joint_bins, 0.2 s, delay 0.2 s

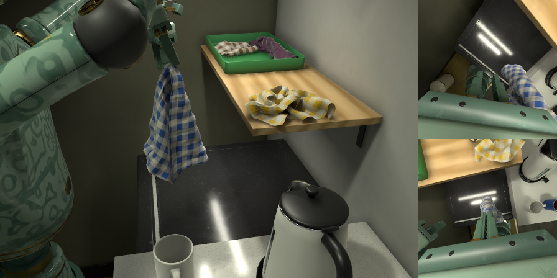R joints 121 12 -80 95 -127 125 40, 431 -1 458, 34 1 -94, -1 -100 -1, 2. L joints 129 39 -102 109 148 -111 -52, 421 172 390, 10 4 -99, 42 -91 0, 22. Torso joints 405. Base. Camera 348 -768 679, 18 86 -48, 98 -21 -1

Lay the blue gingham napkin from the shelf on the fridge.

128 128 128 128 128 128 128 6 122 127 125 126 130 140 142 58 128 128 128 128
